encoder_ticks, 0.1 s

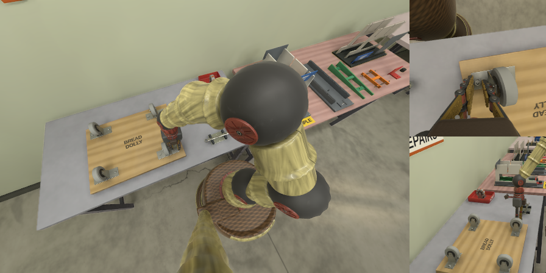R joints -35 -12 44 110 8 34 -151, 352 254 63, 0 9 -100, 0 100 9, 21. Torso joints 239. Camera 32 176 800, 41 -13 -91, -29 -96 0
1646,1916,2551,3304,2134,2436,333,21,239

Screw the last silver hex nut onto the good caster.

1646,1925,2559,3303,2135,2421,354,0,239
